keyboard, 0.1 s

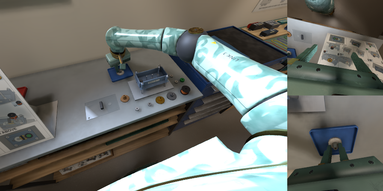R -138 425 481, -14 97 21, -84 0 -55, 22. L -422 173 88, 1 100 0, -94 1 -35, 110. Base. Head -21 55. Camera 1279, 0 82 57, 100 0 0

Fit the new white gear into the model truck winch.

R> x14
